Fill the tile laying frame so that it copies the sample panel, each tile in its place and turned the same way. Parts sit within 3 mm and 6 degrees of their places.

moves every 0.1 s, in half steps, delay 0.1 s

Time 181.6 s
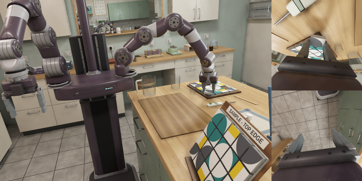C522 R393576407500600501597500523094e388479464 L605617528522592533417499556045e546511511

L622498590500572496500
L617502586500568496500
L609504583500562496500
L586506563500550496500
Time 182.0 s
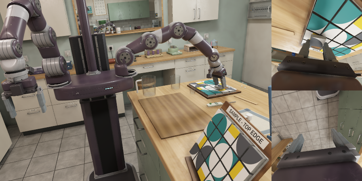C522 R393576407500600501597500523094e388479464 L630617547535592518455500589045e552523527

L559506542499536496500
L530504523500520496500
L510500509
L500500500499502498500
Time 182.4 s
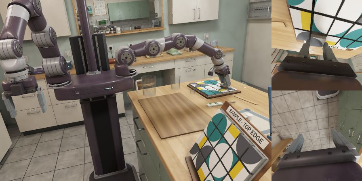C522 R393575408500600501597500523094e388479464 L641618555540591510476500597045e555539536

hold
hold
L500498500
hold
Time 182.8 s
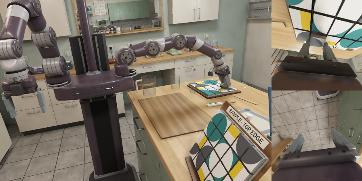C522 R393576408500600501597500523094e388479464 L641619555540591509476500597045e555540536

hold
L498506501
L498514501
L498514501
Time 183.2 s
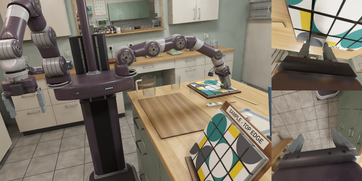C522 R393576407500600501597500523094e388479464 L641620555540591509476500597045e555541536

L498506501500500500510
L498500501500500500509
L497498499
hold
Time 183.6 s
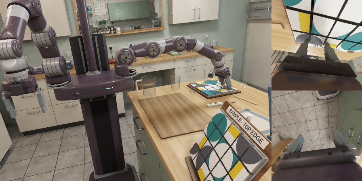C522 R393576408500600501597500523094e388479464 L641622555540591509476500597054e556543536

L497496499
L498484501
L496470501
L488452507501500502500
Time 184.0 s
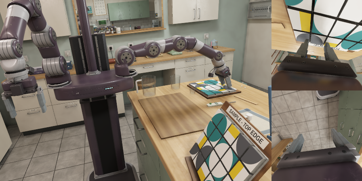C522 R393576408500600501597500523094e388479464 L641620554540591509476500597054e556542536

L479440512500500504540
L465426520498500507500
L451420529497500510500
L446418533496500512500
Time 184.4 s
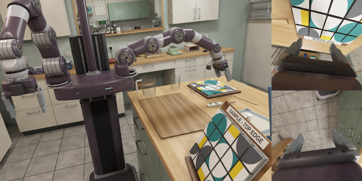C522 R393576407500600501597500523094e388479464 L636608557537593509476500597094e553531537

L449424530496500512500
L460436524498500511500
L473452514
L486472508500500504500
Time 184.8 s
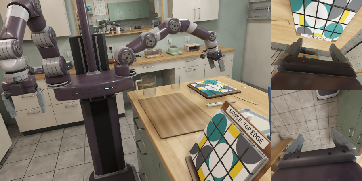C522 R393576408500600501597500523094e388479464 L628593563530595507476500597094e548518540

hold
hold
L496498501
hold
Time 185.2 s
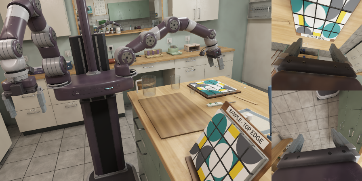C522 R393575408500600501597500523094e388479464 L627591564529595507476500597094e547516541

hold
hold
hold
hold
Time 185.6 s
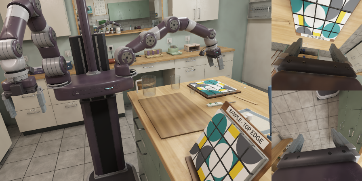C522 R393576408500600501597500523094e388479464 L626591564529595507476500597094e547516541

hold
hold
hold
hold
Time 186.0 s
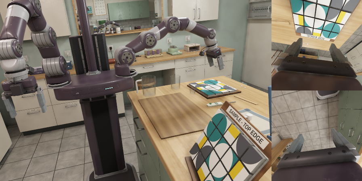C522 R393576408500600501597500523094e388479464 L626591564529595507476500597094e547516541

hold
hold
hold
hold
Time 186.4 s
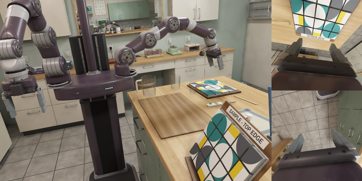C522 R393576408500600501597500523094e388479464 L626591564529595507476500597094e547516541

hold
hold
hold
hold
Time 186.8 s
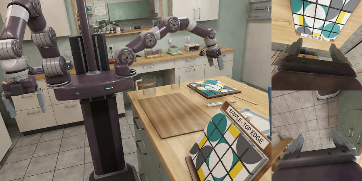C522 R393576408500600501597500523094e388479464 L626591564529595507476500597094e547516541

done
